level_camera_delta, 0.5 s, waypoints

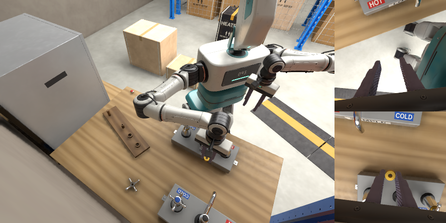R 157 712 312, 0 100 -1, -82 0 57, 25. L 413 672 574, 0 100 1, -72 0 69, 45. Base. Camera 870, -2 78 63, 100 3 0

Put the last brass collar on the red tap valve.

R619488570501500499491 B500500500
